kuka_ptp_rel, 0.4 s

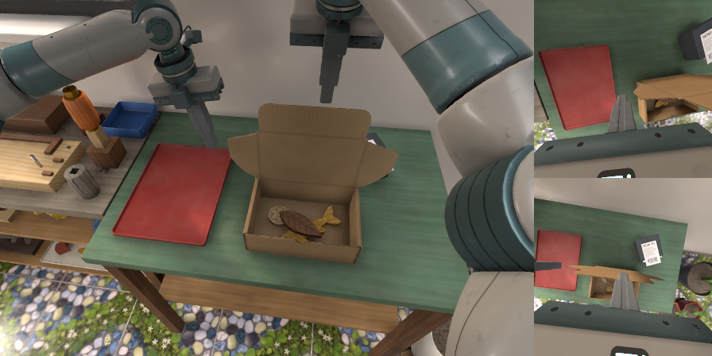R joints 111 2 -81 50 93 -101 33, 745 20 328, 19 5 -98, 28 -96 0, 0. L joints 104 42 -90 87 104 -92 65, 671 245 194, 5 -16 -99, 30 -94 17, 0. Torso joints 547. Camera 275 -91 665, 57 29 -77, 42 -91 -3

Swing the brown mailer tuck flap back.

R: PTP_REL {A1 0.02, A2 -0.15, A3 -0.02, A4 -0.14, A5 -0.03, A6 -0.02, A7 -0.01}
L: PTP_REL {A1 -0.21, A2 -0.35, A3 0.12, A4 -0.76, A5 0.01, A6 -0.03, A7 -0.76}
L: GRIP(0.1)
